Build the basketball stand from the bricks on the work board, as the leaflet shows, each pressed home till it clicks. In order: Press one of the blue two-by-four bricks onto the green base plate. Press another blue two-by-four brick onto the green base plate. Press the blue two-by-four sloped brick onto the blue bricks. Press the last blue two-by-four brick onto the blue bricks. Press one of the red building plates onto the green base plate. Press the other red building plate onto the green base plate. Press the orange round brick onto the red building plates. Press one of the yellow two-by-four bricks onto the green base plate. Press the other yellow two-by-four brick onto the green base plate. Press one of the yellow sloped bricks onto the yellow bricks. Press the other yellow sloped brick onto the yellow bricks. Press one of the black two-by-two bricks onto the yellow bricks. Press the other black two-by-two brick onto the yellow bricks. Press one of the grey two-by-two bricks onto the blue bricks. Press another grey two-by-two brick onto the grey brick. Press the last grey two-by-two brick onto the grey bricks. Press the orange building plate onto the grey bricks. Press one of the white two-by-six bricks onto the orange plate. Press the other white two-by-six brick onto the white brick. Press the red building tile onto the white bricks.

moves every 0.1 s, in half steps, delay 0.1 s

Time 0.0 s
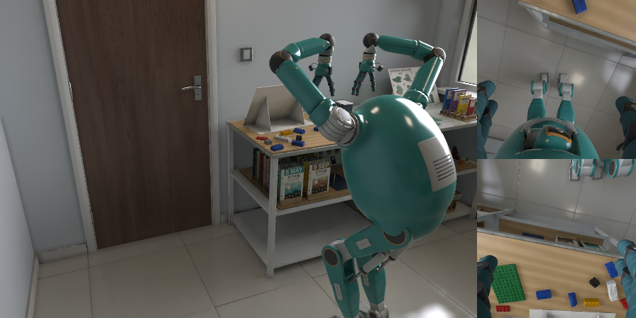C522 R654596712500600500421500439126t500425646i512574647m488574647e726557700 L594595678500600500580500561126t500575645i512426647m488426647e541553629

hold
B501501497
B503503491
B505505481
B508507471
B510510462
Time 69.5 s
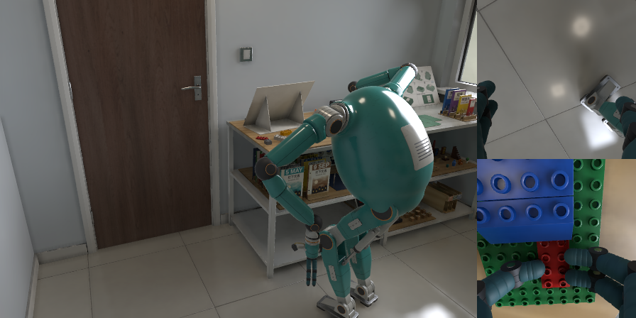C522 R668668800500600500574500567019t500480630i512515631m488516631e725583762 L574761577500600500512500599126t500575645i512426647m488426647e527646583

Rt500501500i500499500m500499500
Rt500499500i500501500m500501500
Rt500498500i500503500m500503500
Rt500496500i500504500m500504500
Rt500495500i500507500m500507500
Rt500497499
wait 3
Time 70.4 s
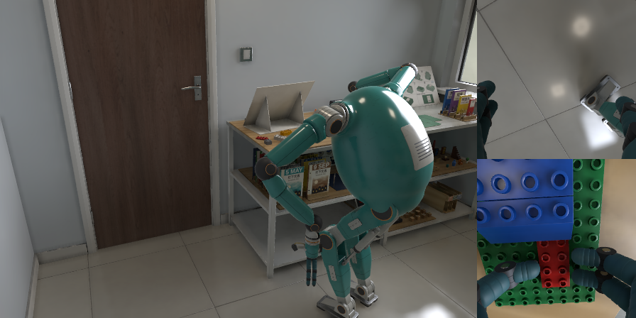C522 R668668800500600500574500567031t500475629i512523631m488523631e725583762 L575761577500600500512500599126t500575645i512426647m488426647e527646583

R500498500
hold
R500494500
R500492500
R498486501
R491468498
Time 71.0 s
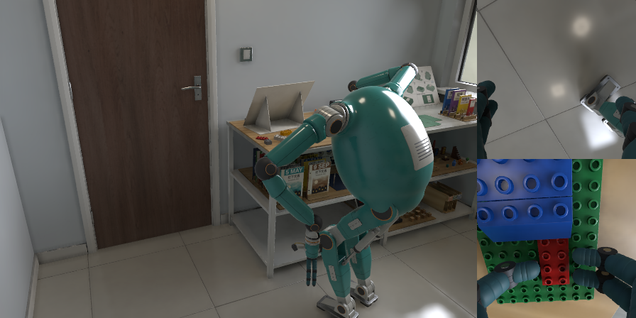C522 R668667800500600500574500567031t500475629i512523631m488523631e725583761 L575761577500600500512500599126t500575645i512426647m488426647e527646583

R479454494500498500500
R446458481500494500500
R413472468500490500500
R394484461500490500500
R385490457500490500500
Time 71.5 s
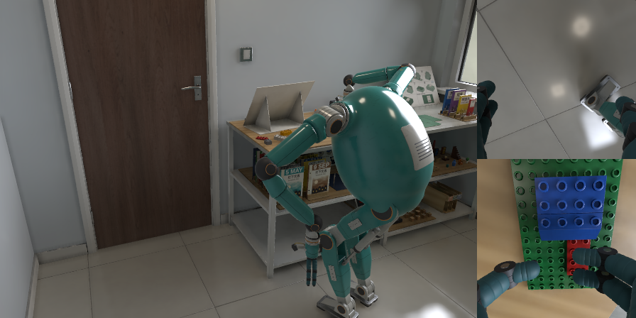C522 R657658796500600500571500570031t500475629i512523631m488523631e722585765 L575761577500600500512500599126t500575645i512426647m488426647e527646583

R382492456500490500500e417546556
R384494456500490500500
R385494457500490500500
R385496457501488502500
R385496457501488502500
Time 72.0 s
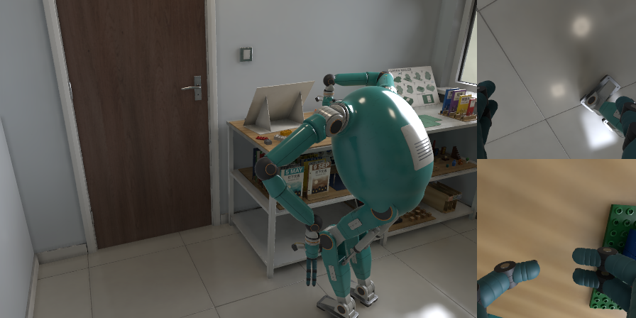C522 R625656784501600499564500577031t500475629i512523631m488523631e699597779 L575761577500600500512500599126t500575645i512426647m488426647e527646583

R384496456500490500500e379520515
R384494456500490500500
R384494456501490502500
R387496457501488502500
R387496457501488502500
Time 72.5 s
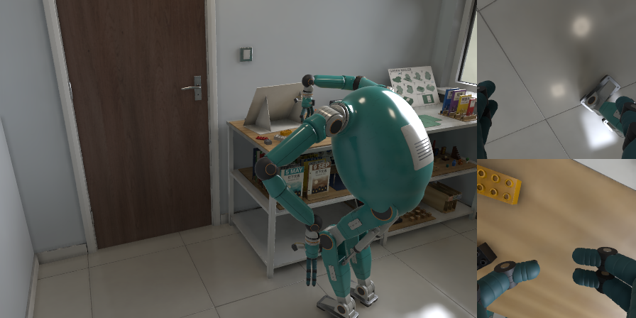C522 R593654772500600499556500583031t500475629i512523631m488523631e666604783 L574761577500600500512500599126t500575645i512426647m488426647e527646583

R386496455500490500500
R387494457502490499500
R387494457502488501500e390490446
R387496457501490502500e395488436
R387498457501490502500e393490422
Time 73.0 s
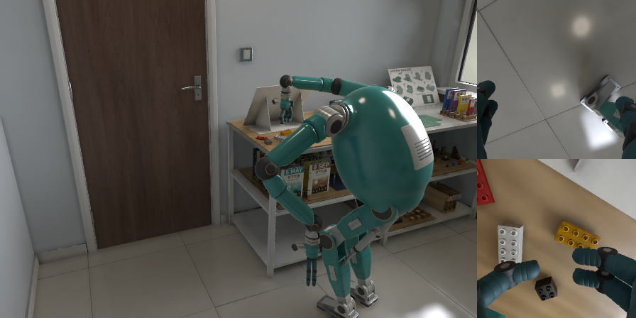C522 R562653761501600500547500589031t500475629i512523631m488523631e634604772 L575761577500600500512500599126t500575645i512426647m488426647e527646583

R387502457501488502500e397490408
R401508463501490502500
R420516470501492502500
R451526481
R479536494
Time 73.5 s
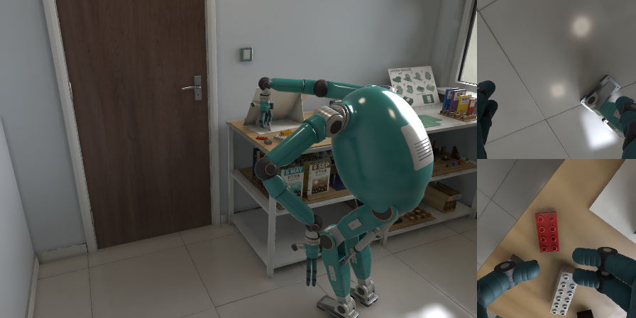C522 R534654750501600499538500592031t500475629i512523631m488523631e607602747 L575761577500600500512500599126t500575645i512426647m488426647e527646583

R494528502
R499512502
R499500502502498501500
R501500502
R500500500500500500500
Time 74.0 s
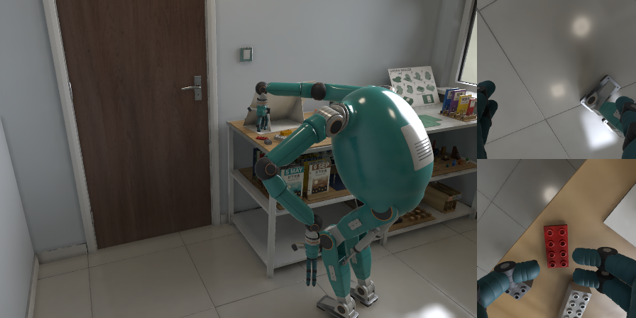C522 R531659750500600500537500593031t500475629i512523631m488523631e605605743 L575761577500600500512500599126t500575645i512426647m488426647e527646583

R500500500
hold
R500500500
R502514501
R504532501500498500500
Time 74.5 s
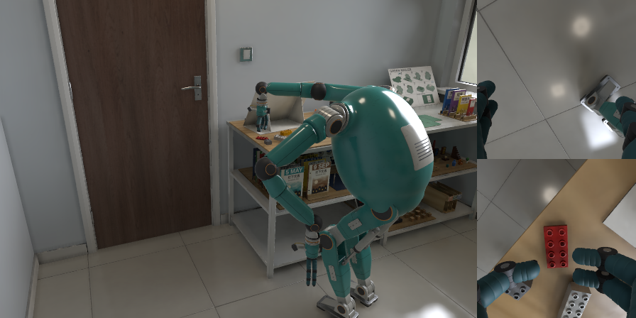C522 R531659750500600500537500593031t500475629i512523631m488523631e605605743 L575761577500600500512500599126t500575645i512426647m488426647e527646583

R504540501
R502538499
R500530500
R500522500
R500510500
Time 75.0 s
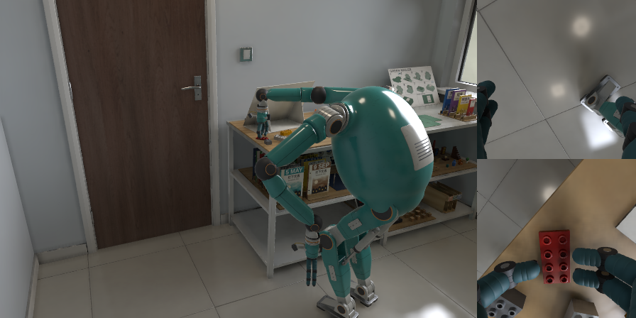C522 R532669750500600500537500593031t500475629i512523631m488523631e606610744 L575761577500600500512500599126t500575645i512426647m488426647e527646583

hold
hold
Rt500507500i500495500m500495500
R501502502
Ri500495500m500495500
Rt500503500i500495500m500495500
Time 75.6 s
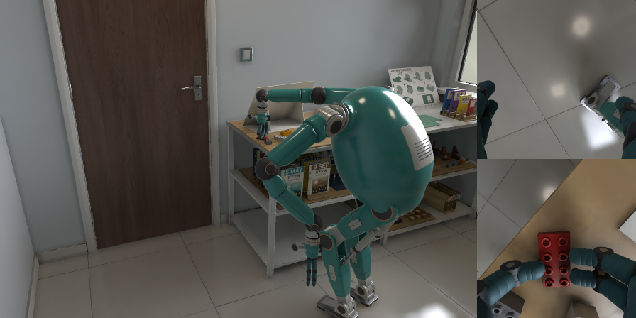C522 R532670750500600500537500593021t500481629i512519631m488519631e606611744 L575761577500600500512500599126t500575645i512426647m488426647e527646583

Ri500495500m500495500
Rt500497500i500499500m500499500
R500500500498498501500t500500498i500499498m500499498
Rt500502498i500498498m500498498
R500500500t500504499i500497499m500497499
R499498498
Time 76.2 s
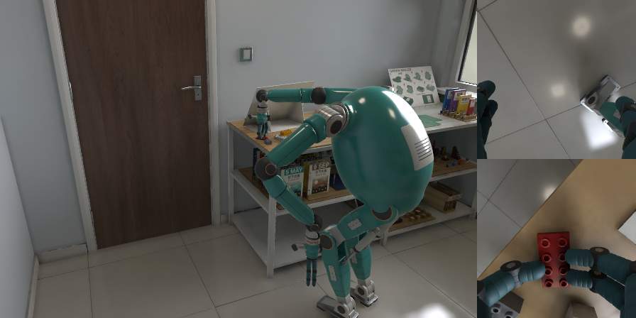C522 R532670750500600499536500593019t500480629i512516630m488516630e606611744 L575761577500600500512500599126t500575645i512426647m488426647e527646583

R499488498
R502474501500498500500
R519460507500488500500
R538454514500474500500e540474557
R566464524500458500500
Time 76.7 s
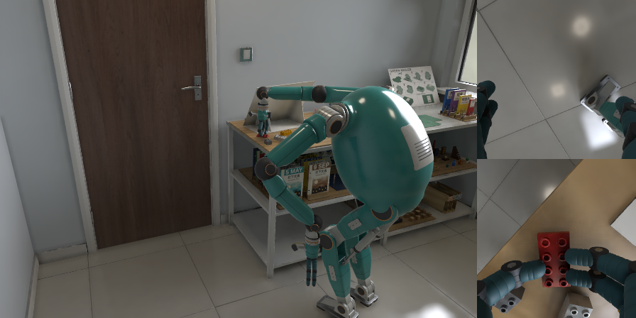C522 R533664750500600500532500595018t500481630i512516631m488516631e608609747 L575761577500600500512500599126t500575645i512426647m488426647e527646583

R590480529500446500500
R607492535500438500500
R613494537498432499500
R616496538498432499500
R618498538499432498500e612496558
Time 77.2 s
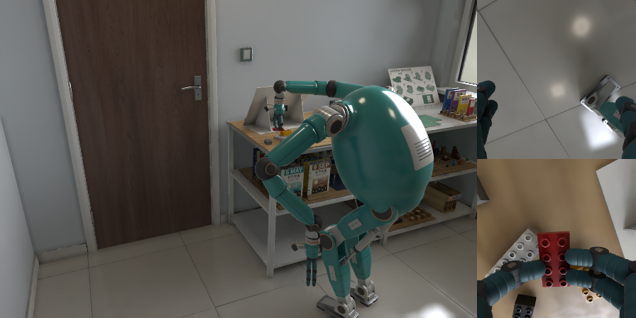C522 R558659758499600501481499598018t500481630i512516631m488516631e631607770 L575761577500600500512500599126t500575645i512426647m488426647e527646583

R618500538499430498500e614490547
R618500538499430498500
R616498538498430499500
R617500540499430496500
R618498539499432498500
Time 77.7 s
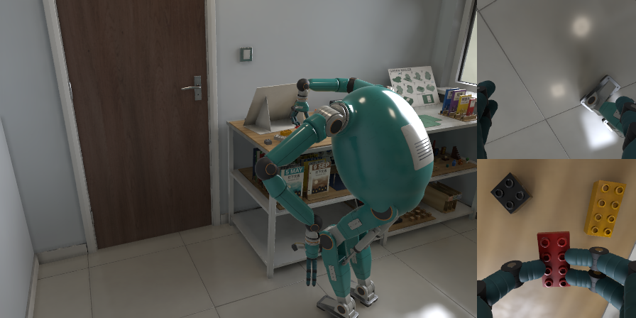C522 R590658768498600501425498566018t500481630i512516631m488516631e664605782 L575761577500600500512500599126t500575645i512426647m488426647e527646583

R618498538499432498500
R618498538499430498500
R618498538499430498500
R616498538499432498500
R618500538499430498500
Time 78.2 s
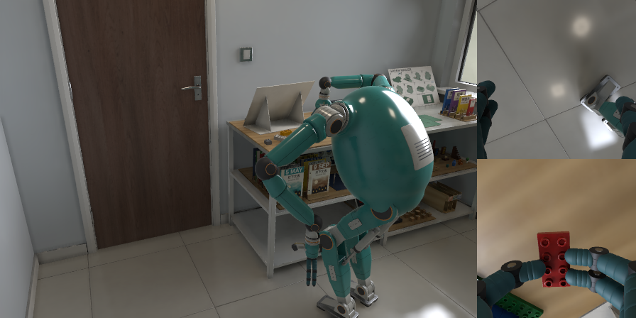C522 R623658778499600500400499508018t500481630i512516631m488516631e697599780 L575761577500600500512500599126t500575645i512426647m488426647e527646583

R616500538499430498500
R616502538500430500500
R606510533500436500500
R590518527499446498500
R555526517499464498500
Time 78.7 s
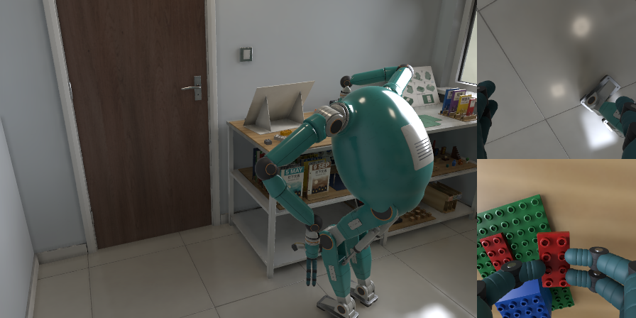C522 R654659788498600501415499447018t500481630i512516631m488516631e723583764 L575761577500600500512500599126t500575645i512426647m488426647e527646583

R523534508500480500500
R505526503
hold
hold
R498506507502500499500
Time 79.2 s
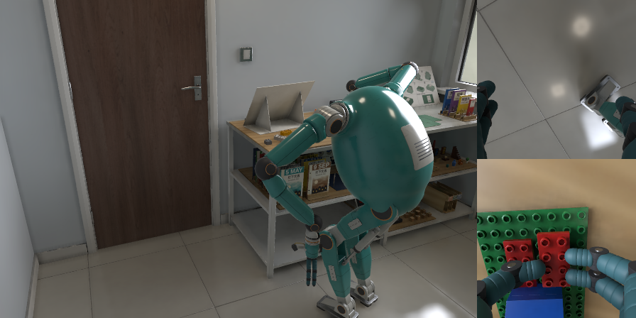C522 R661665790499600500426499432018t500481630i512516631m488516631e725581761 L575761577500600500512500599126t500575645i512426647m488426647e527646583

R498510515
R500510515501500498500
R499506511
R500506506
R501508502
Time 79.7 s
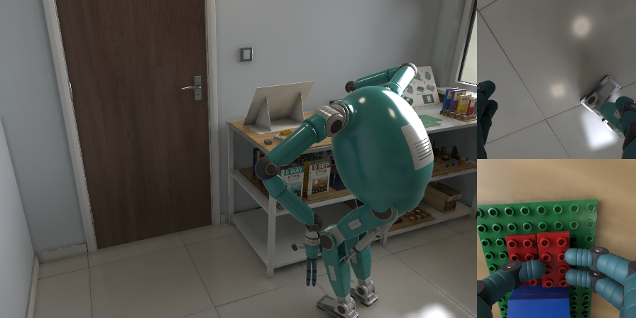C522 R661667793500600501426501432018t500481630i512516631m488516631e724583762 L575761577500600500512500599126t500575645i512426647m488426647e527646583

hold
hold
R501502502
R501500502498500501500t500504497
hold
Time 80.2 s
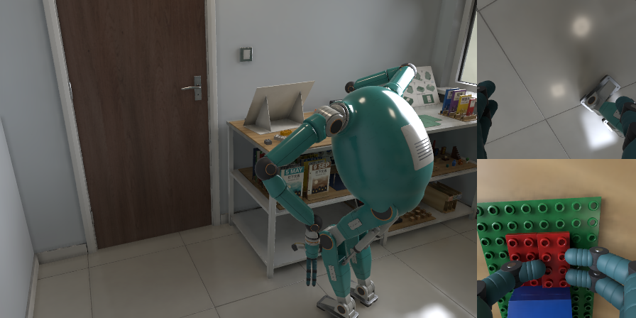C522 R661667793500600502426501432018t500481630i512516631m488516631e724583763 L575761577500600500512500599126t500575645i512426647m488426647e527646583

R499500502
R499502502
R500502500
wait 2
Rt500502499i500498499m500498499
Rt500500501i500499500m500499500
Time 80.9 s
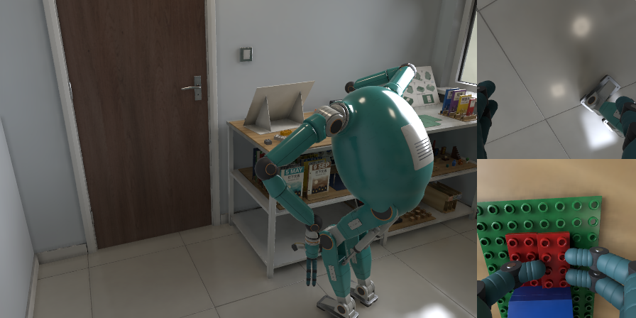C522 R661667794499600501426500432019t500481629i512516631m488516631e724583763 L575761577500600500512500599126t500575645i512426647m488426647e527646583

Rt500498500i500502500m500502500
R500500500t500497500i500503500m500503500
Rt500496499i500505500m500505500
Rt500497500i500505500m500505500
Rt500499500
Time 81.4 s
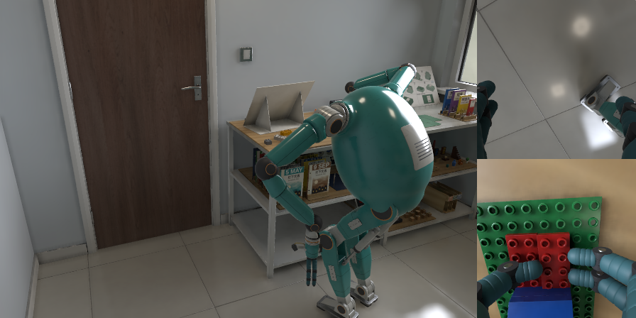C522 R661668794500600501426500432025t500477629i512520631m488520631e724583763 L575761577500600500512500599126t500575645i512426647m488426647e527646583

hold
hold
R500498500
R500494500
R500490500
R500488500
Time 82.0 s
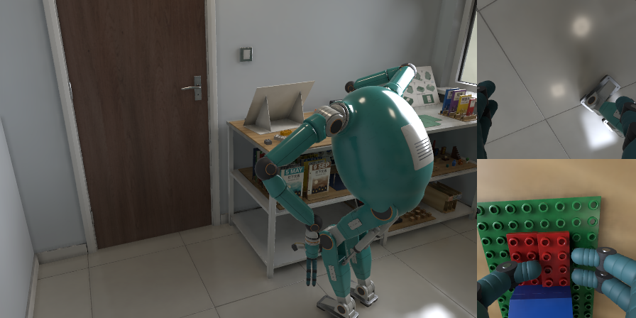C522 R661667794499600501426500432029t500477629i512522631m488522631e724583763 L575761577500600500512500599126t500575645i512426647m488426647e527646583

R500486500
R500488500
R500494500
hold
hold
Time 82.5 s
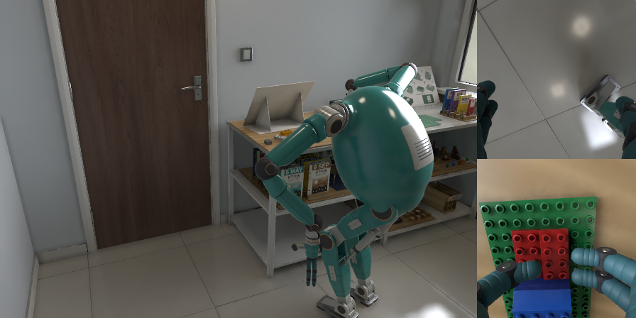C522 R661664794499600501427500432029t500477629i512522631m488522631e725582762 L575761577500600500512500599126t500575645i512426647m488426647e527646583

R500504500t500507500i500491500m500491500
R502508499i500489500m500489500
R502510501i500494500m500495500
R502510501i500495499m500495499
R500508500t500502500
R500506500t500502500m500497500
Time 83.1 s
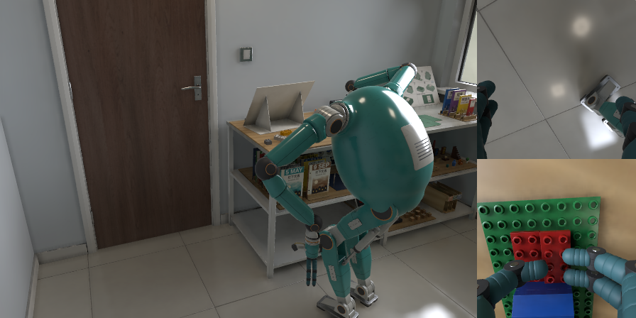C522 R662666794500600501426500432013t500483629i512514631m488514631e724583762 L575761577500600500512500599126t500575645i512426647m488426647e527646583

R500508500t500504500i500499500
R500510500t500502499i500498499m500498499
R500514500t500504497i500495498m500495498
R500518500t500505497i500494498m500494498
R502520501i500496499m500496499
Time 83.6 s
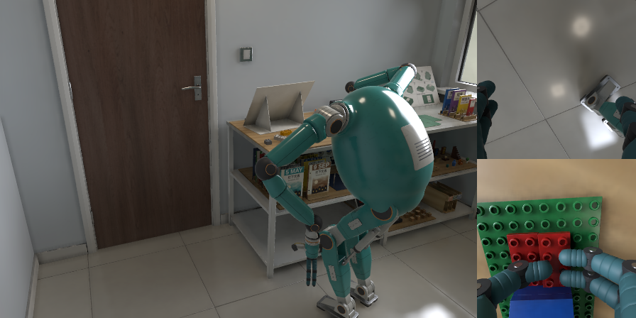C522 R661667794499600501426500432005t500488628i512510629m488509629e724583763 L575761577500600500512500599126t500575645i512426647m488426647e527646583

R505524503t500502500m500499501
R504528501t500499502i500502502m500502502
R504528501498500501500t500497503i500503503m500503503
R504526501t500497503m500504504
Rt500496504i500504505m500505505
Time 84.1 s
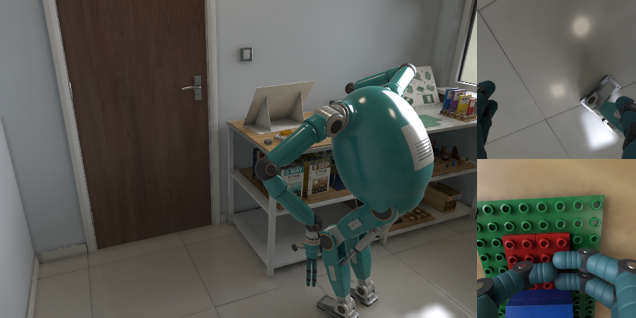C522 R661669794498600502427500432000t500492624i512505625m488505625e724584763 L575761576500600500512500599126t500575645i512426647m488426647e527646583

R504516501i500505505
R504508501
R504502501
R502498499t500496504m500505504
R502498499
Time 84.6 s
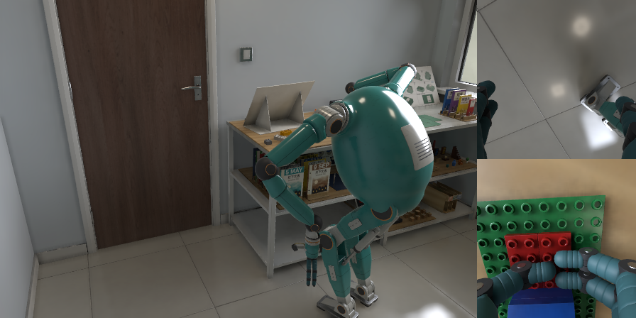C522 R662668794498600501427499432000t500490627i512507627m488506628e724583763 L575761577500600500512500599126t500575645i512426647m488426647e527646583

hold
R500502500
hold
R500500500
R500490500i500502501m500502501
R500476500t500498501i500503501m500503501
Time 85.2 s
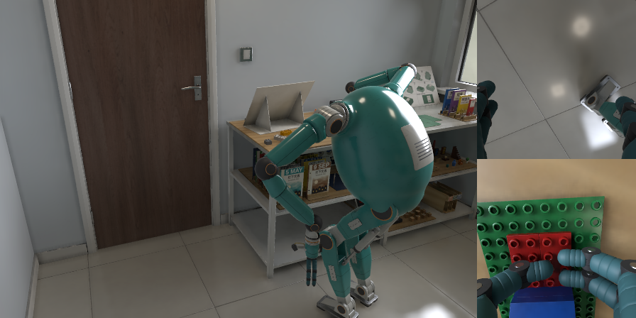C522 R662668794499600500427499432005t500488629i512510630m488510630e724583762 L575761577500600500512500599126t500575645i512426647m488426647e527646583

R500458500
R500446500i500502500m500502500
R500464500
R500488500i500501500
hold
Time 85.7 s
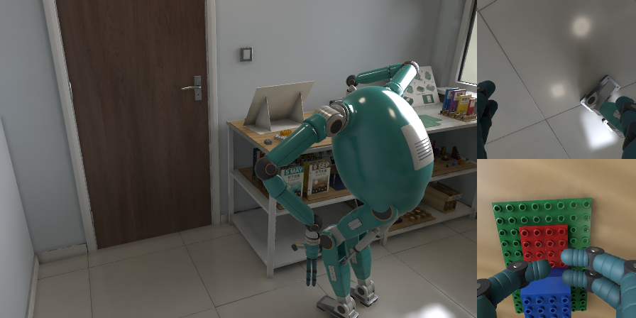C522 R662658794499600501427499432009t500486630i512513630m488513630e726580760 L574761577500600500512500599126t500575645i512426647m488426647e527646583

hold
Rt500499500
Rt500493507i500507507m500507507
Rt500475516i500526516m500526516
Rt500455517i500541517m500542517
Rt500450508i500547509m500547509
Rt500465500
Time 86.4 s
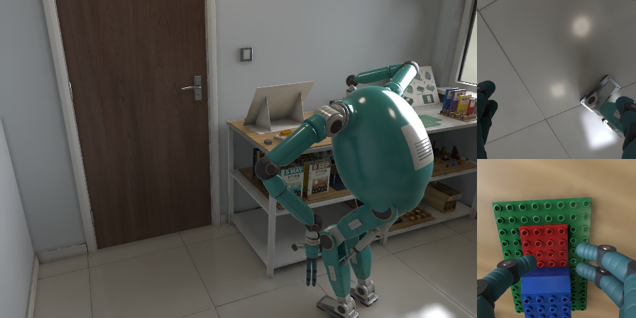C522 R662658794499600501427499432058t500462646i512537646m488537646e726580760 L575761577500600500512500599126t500575645i512426647m488426647e527646583

Rt500482497i500520498m500520498
Rt500493498i500510498m500510498
hold
R502500501t500504500i500497499m500498499
R513498509500506500500t500512500i500489500m500489500
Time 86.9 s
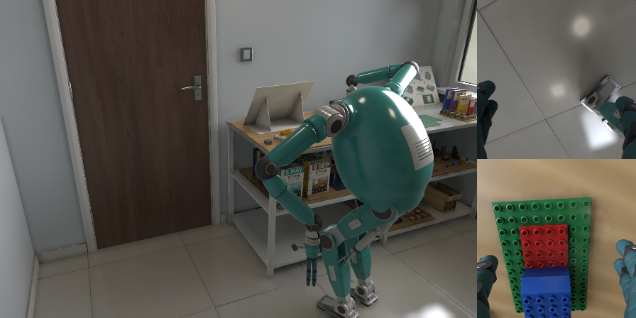C522 R662658794499600500427499432126t500425646i512573647m488573647e726580760 L575761577500600500512500599126t500575645i512426647m488426647e527646583

R529494519500516500500t500512499i500489499m500489499
R547490532499526498500t500510499i500490499m500490499
R565486541499534498500t500507499i500490499m500490499
R579484547500542500500t500505500i500488500m500488500
R585480554500546500500t500505500i500487500m500488500
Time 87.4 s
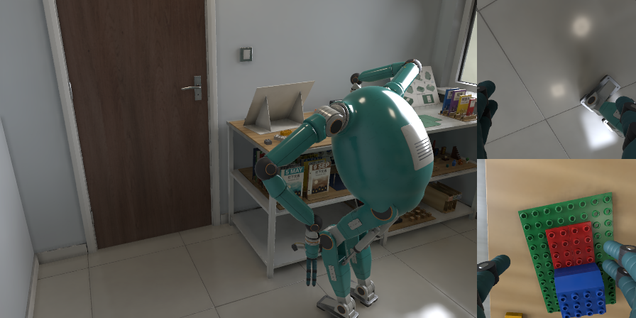C522 R672656800499600500415500447100t500441645i512557646m488558646e728577756 L575761577500600500512500599126t500575645i512426647m488426647e527646583

R588480555499546498500t500506500i500487500m500488500
R588482555499546498500t500507500i500488500m500488500
R588482555501546498500t500508500i500488500m500488500
R590480556501548498500t500509500i500488500m500488500
R590480554499548498500t500509500i500495500m500490500
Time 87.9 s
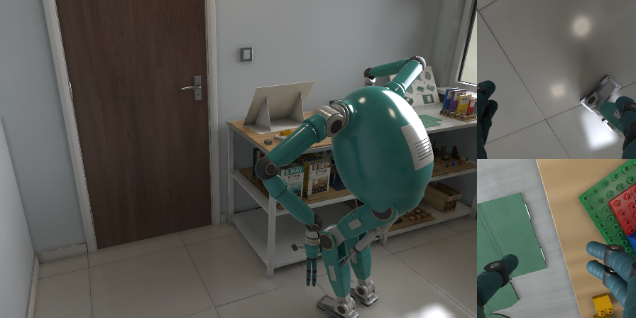C522 R695650815499600500401499488072t500450645i512538646m488539647e730573752 L575761577500600500512500599126t500575645i512426647m488426647e527646583

R586482556499546498500t500509500i500495500m500495500
R586482556501546498500t500512500i500496500m500496500
R585482554501546498500t500511500
R580482551501542498500t500506499i500494499m500493499
R568486544501536498500t500502500i500499500m500499500
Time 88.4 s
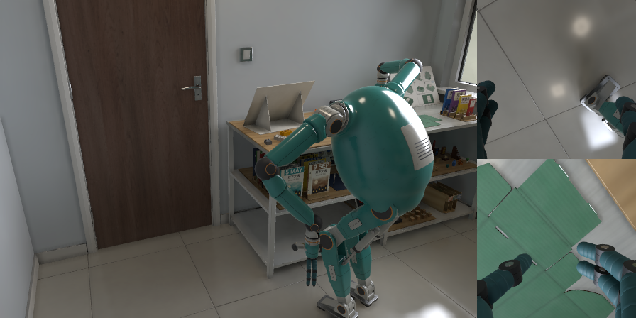C522 R720645830500600500405500532047t500466646i512530647m488530647e728578757 L575761577500600500512500599126t500575645i512426647m488426647e527646583

R552488532499528498500t500507499i500496499m500496499
R534492523500520500500t500502500i500502500m500502500
R518496511502510499500
hold
Ri500501501
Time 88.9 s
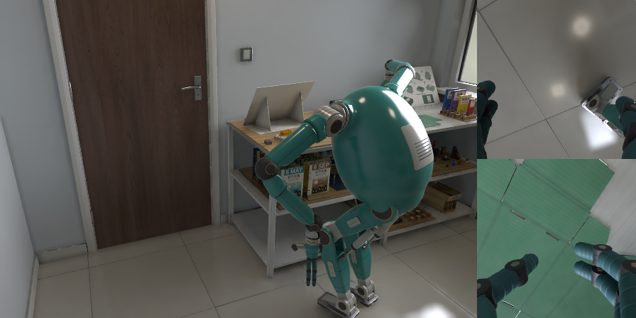C522 R732642838499600500415499553040t500471645i512528646m488527646e723586764 L575761577500600500512500599126t500575645i512426647m488426647e527646583

hold
hold
B498497505
B496493515
B493487526
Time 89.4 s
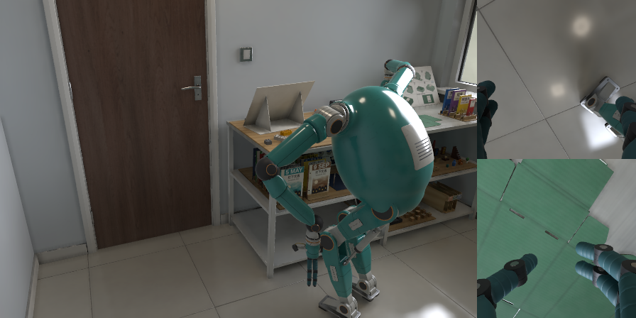C522 R731642839500600500415500552041t500470645i512529647m488528646e724585764 L576761576500600500510500599126t500575645i512426647m488426647e528646583

B490482536
B487477544
B485473552
B483469559
R501502502 B482466565
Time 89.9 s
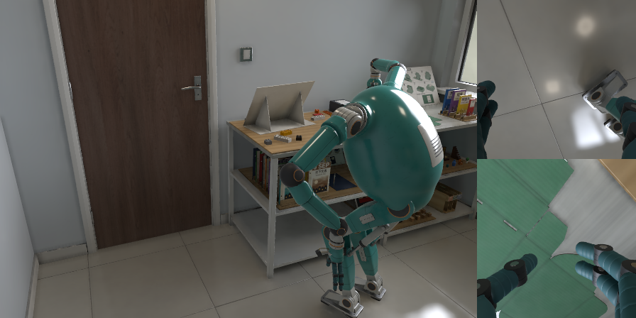C522 R712642853500600500407500538041t500470645i512529647m488528646e717585777 L601761569500600500494500600126t500575645i512426647m488426647e550646569

B482464570
B481463572
B481463572
B481463570
B481464569
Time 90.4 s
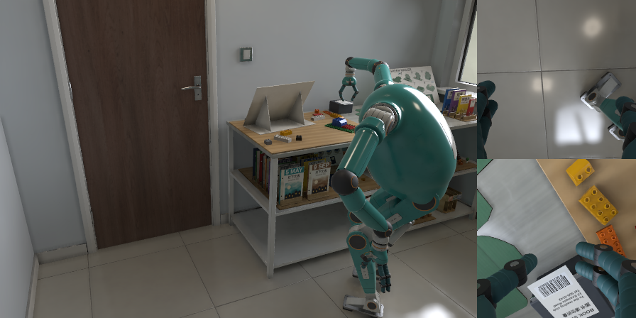C522 R675642870500600500401500512041t500470645i512529647m488528646e701586798 L645761567500600500468500595126t500575645i512426647m488426647e594646554

B482466565
B484469560
B486474552
B488478544
B490482536
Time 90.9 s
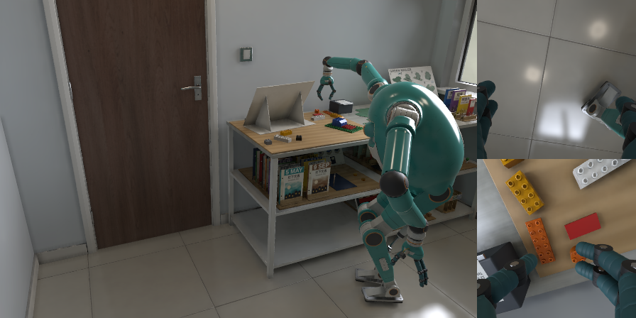C522 R642642877500600500401500489041t500470645i512529647m488528646e682586813 L681761574500600500447500585126t500575645i512426647m488426647e636646550

B493487525
B496492515
hold
hold
hold
